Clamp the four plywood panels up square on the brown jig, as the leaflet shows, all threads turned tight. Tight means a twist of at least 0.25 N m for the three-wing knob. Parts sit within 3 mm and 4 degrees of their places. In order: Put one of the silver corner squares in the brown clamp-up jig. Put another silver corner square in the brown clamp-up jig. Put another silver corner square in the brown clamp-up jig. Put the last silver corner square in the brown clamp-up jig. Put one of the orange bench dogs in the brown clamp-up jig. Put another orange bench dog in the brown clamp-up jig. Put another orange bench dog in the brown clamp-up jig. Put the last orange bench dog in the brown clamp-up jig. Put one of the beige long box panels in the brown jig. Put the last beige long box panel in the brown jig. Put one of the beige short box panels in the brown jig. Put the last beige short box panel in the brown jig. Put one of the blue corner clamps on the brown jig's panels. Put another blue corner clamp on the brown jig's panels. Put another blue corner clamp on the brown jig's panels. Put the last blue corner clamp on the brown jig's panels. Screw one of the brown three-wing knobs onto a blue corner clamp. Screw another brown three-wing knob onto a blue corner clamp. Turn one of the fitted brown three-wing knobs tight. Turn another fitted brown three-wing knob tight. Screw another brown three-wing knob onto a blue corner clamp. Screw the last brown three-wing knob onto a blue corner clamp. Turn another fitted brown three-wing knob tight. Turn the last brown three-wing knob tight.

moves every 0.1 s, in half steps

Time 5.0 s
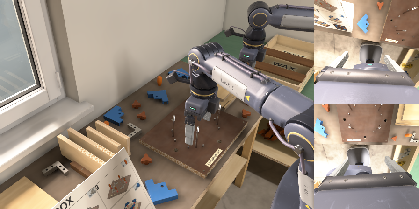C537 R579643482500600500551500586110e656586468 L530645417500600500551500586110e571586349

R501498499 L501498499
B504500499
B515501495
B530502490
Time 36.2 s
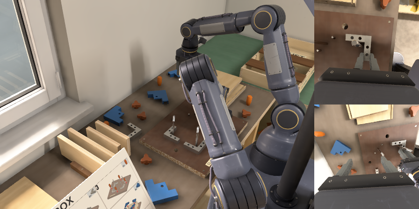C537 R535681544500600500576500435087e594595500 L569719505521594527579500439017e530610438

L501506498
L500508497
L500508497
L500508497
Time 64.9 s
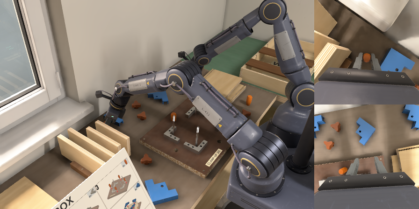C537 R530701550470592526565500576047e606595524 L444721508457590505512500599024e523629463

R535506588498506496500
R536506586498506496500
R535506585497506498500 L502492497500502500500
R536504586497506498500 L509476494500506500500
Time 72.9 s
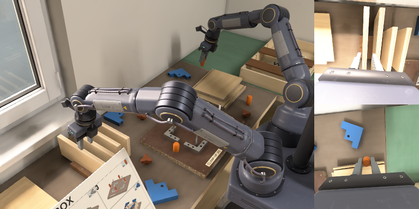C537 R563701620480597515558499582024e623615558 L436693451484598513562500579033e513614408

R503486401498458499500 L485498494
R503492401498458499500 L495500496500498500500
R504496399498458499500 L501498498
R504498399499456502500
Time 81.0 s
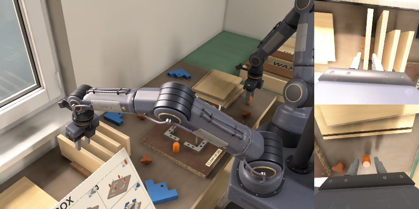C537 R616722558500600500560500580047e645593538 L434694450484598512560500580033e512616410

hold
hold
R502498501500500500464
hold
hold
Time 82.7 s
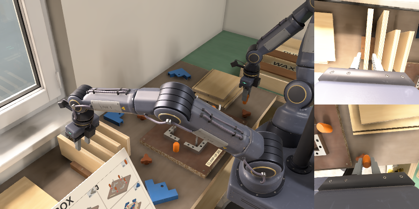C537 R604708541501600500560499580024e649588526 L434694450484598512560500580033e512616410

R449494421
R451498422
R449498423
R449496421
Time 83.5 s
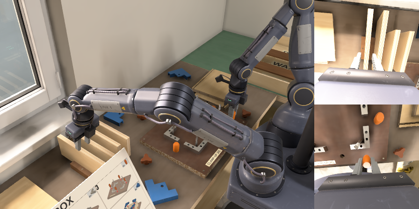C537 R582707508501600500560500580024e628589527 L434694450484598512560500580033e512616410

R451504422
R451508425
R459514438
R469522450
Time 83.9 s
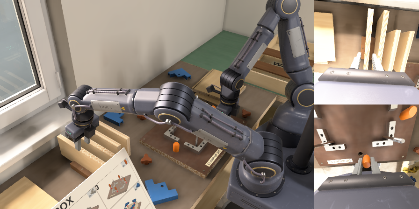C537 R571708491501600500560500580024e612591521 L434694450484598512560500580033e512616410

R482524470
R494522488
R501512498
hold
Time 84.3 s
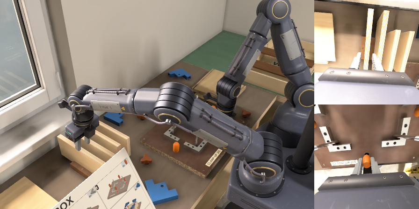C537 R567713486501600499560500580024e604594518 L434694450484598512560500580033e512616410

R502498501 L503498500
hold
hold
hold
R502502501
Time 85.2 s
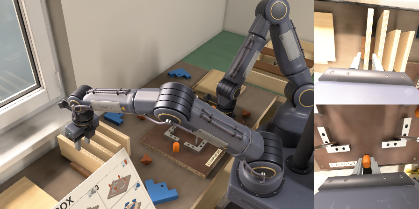C537 R567715486500600500560500580024e603594517 L434694450484598513560500580033e512616410

R503510500
R503508500
R502508501
R503508500
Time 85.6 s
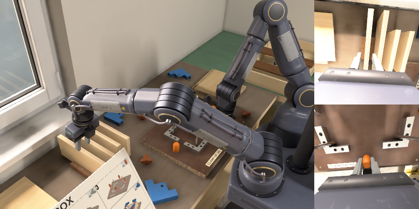C537 R567717486500600501560500580024e601595517 L434694450484598513560500580033e512616410

R502510501
R502510501
R503508500
R503508500
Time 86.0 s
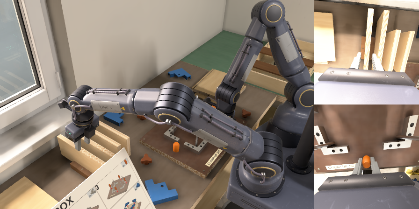C537 R567720486500600501560500580024e599596516 L434694450484598513560500580033e512616410

R503508500
R502506501
hold
R502502501
hold
hold
R502500501
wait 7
R503500500500500500513
hold
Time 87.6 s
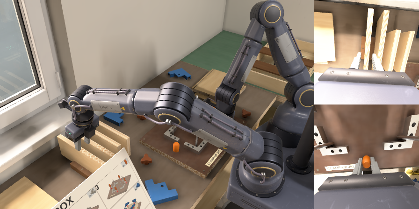C537 R567720486500600500560500580024e598596516 L434694450484598513560500580033e512616410

hold
hold
hold
R502498501
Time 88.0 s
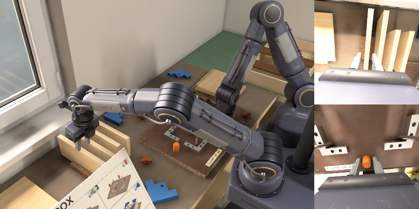C537 R567721486500600500560499580037e598596516 L434694450484598513560500580033e512616410

R502494501 L502500501
R503478500 L499514504
R503458502 L500530507
R503434510500500503500 L500540507
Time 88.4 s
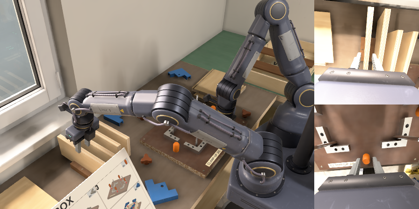C537 R567716486500600500560500580037e603594517 L434697451484598512560500580033e511617410

R504418518502502504540 L497544508
R507414535502504504540 L496544505
R508424550504504505540 L498540503
R509440569505506506540 L500530503
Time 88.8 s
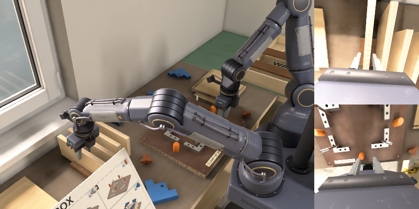C537 R568697495496600503562500578042e622588521 L433708452484598512560500580033e508622412

R512452583507508508540 L502520501500500503474
R512468593509510509538 L502510501
R512482595509510509500 L503500500500500500500
R513490598510510510500 L503498500
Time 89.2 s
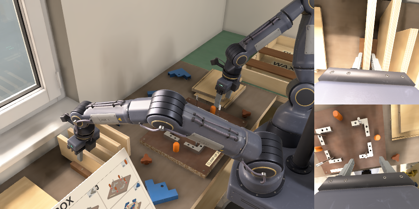C537 R570690516490599509568500573077e638586523 L432710452483598513560500580019e508623412

R511496597510510510500
R505500598509510509500
R503502598510510507500
R500506599510510507500
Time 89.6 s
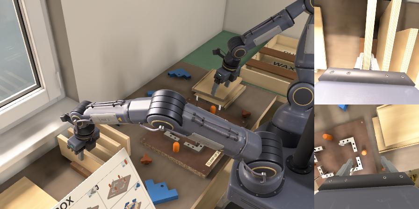C537 R571691538485597517573500568087e643586523 L432710452483598513560500580018e508623412

R495508598509508509500 L502494501
R489508593509508509500 L502476501
R485510595508510506500 L502452501
R482514596506508505500 L503426500
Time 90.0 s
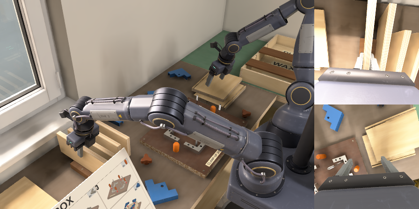C537 R568693559481596523577500563087e640588528 L433704452484598512560500580018e509621412

R479516593506508505500 L503408500
R474518590506508505500 L503400500
R471520588506508505500 L505404504
R465522588506506505500 L515406511500506500500
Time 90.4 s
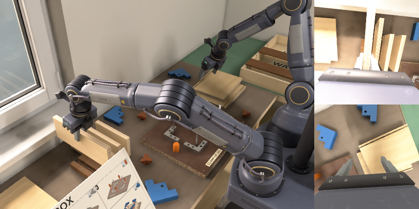C537 R562698579480594528581500559087e631593535 L433684453484598513561500580018e513615412

R460524585505506504500e455540549 L531416522500514500500
R457526583505506504500 L553438536500524500500
R458526578503506502500 L569468548500532500500
R457526580503506502500 L579488555500538500500
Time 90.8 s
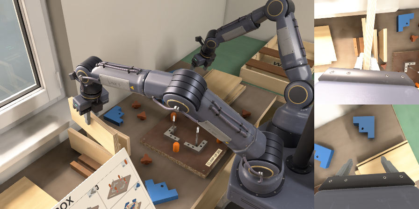C537 R552704597480593531584500555087e621602545 L445673461486598516575500566018e519608412

R455526581505506504500 L580502556500538500500
R455526579505506504500 L579510555500538500500
R457524575503506502500 L579512555500538500500
R462522566503506502500 L579512555500536500500e508494499
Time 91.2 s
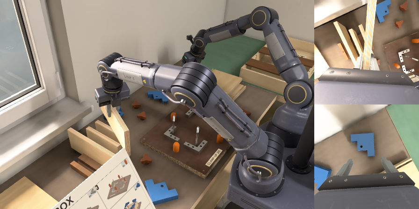C537 R542710615480592534586500551087e611615554 L462676474491598519591501541018e524603411

R470518555503504502500 L577510554501536498500
R477510538 L578510552501536498500
R485506524502502501500 L580510553500538500500
R495502511 L579510555500538500500
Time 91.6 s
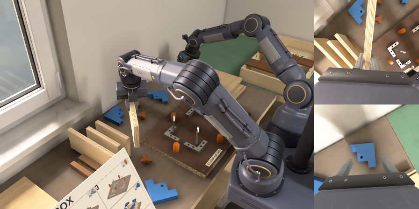C537 R538713623480591536587500549087e606625558 L479679486497598520599500513018e526601412

L577512554500536500500
L578512552500536500500
L580510553500538500500
L577510554501538498500
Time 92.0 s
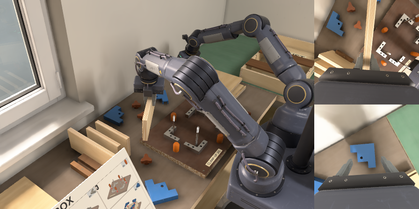C537 R538713623480591536587500549087e606625558 L496682499503598520599500485018e526602417

L576512553501536498500
L580512553500536500500
L578512552500536500500
L577516551500536500500
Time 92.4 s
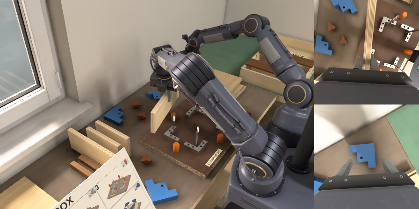C537 R538713623480591536587500549087e606625558 L513686511509598519591500458018e525604425

L572522547500534500500
L561528539501530498500
L544530527503522500500
L524528515502512501500
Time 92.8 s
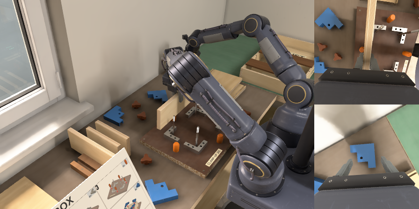C537 R538713623480591536587500549087e606625558 L525693519512598517580500440018e523608435

L509522504
hold
L501500496
hold
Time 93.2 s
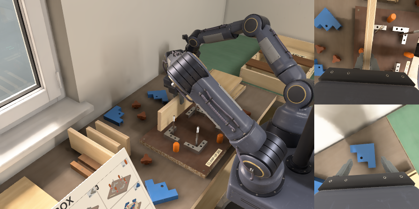C537 R538713623480591536587500549087e606625558 L525695519512598517580500440018e523609436

hold
hold
L501496498
R500496497
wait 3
L501500498
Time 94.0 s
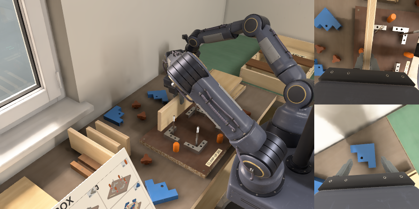C537 R538712623480591536587500549087e606625558 L525695519512598517580500440018e523609436

L501504498
L502506497
L503508500
L500508500501500498500
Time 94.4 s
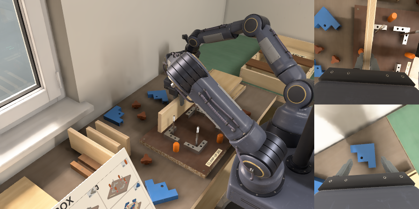C537 R538712623480591536587500549087e606625558 L526697519512598517580500440018e522609437

L501506498
L500506497
L501506498
L500508500
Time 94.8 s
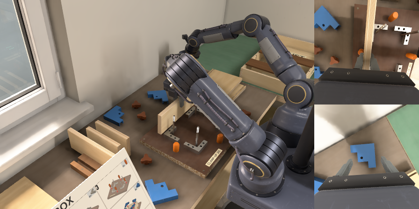C537 R538712623480591536587500549087e606625558 L526700520513598517580500440018e522610437

L500508500
L500506497
L500506497
L500508497
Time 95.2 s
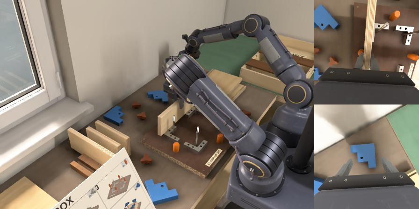C537 R538712623480591536587500549087e606625558 L525702520513598517580500440018e521611438

L501508498e490512503
L502506497
L502506497
L501508498
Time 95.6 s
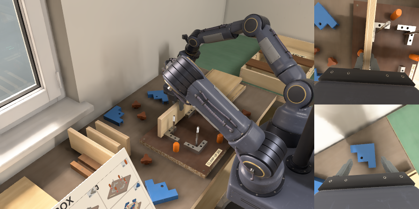C537 R538712623480591536587500549087e606625558 L526704520513598517580500440018e520613439

L501508498
L500508497
L500506497
L501504498
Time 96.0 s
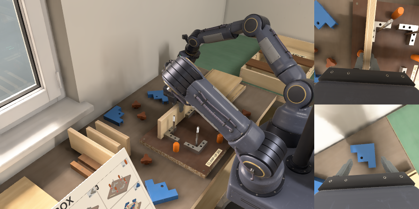C537 R538712623480591536587500549087e606625558 L525707520513598517580500440018e519614439

hold
hold
L501496498
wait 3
L501498498500500500512
hold
hold
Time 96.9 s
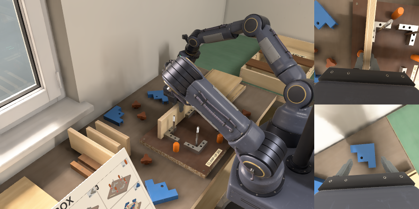C537 R538712623480591536587500549087e606625558 L526707520513598517580500440023e519614440

hold
L500498497
L500484497
L501464496
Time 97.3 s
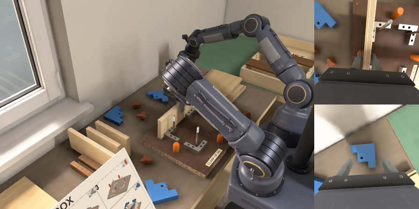C537 R538712623480591536587500549087e606625558 L525705520513598517580500440030e520613439

L502440497
L496422495500498500500
L473428480499486502500
L448448462496472502503
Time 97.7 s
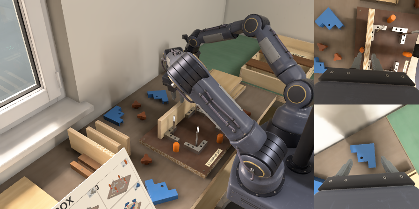C537 R538712623480591536587500549087e606625558 L524692519512598517581500442030e523607434

L429472451496464502500
L424492447496460502500
L423502446493458502500
L421504445493458502500
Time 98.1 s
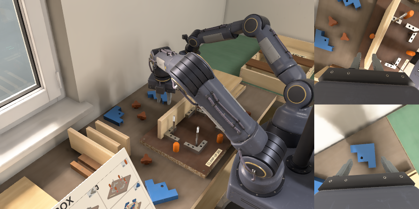C537 R538712623480591536587500549087e606625558 L506688507505599516596500471033e524604426

L424506445494460501500
L422508443494458501500
L424506445494460501500
L422506443494458501500
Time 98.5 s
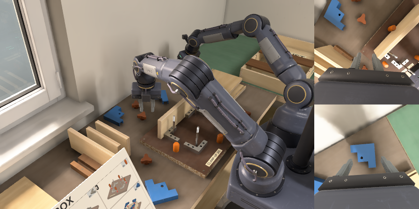C537 R538712623480591536587500549087e606625558 L489689495500599512600499502033e523604422

L424506445494458501500
L424506445493460500500
L424506445494460498500e476522495
L424508445496458499500
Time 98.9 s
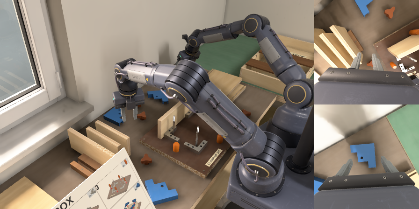C537 R538712623480591536587500549087e606625558 L472691483498600507594499533033e520607420

L425508443496458499500
L427506444494460498500
L427506447495460496500
L427506447495460496500
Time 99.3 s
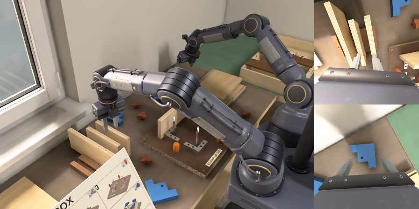C537 R538712623480591536587500549087e606625558 L455693471499600503579499561033e515613421

L437506451497464498500
L448504459498470499500
L462502470497478500500
L474502481497486500500
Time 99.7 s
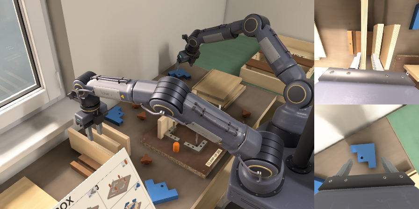C537 R538712623480591536587500549087e606625558 L443694462500600501563500578033e510620422

L488500489498492499500
hold
hold
hold
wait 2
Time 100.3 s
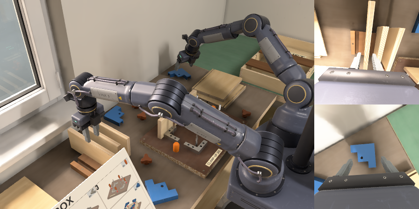C537 R538712623480591536587500549087e606625558 L441694461501600500560500580033e509622423

L499514502
L498532503500500503500
L500544503
L502546501
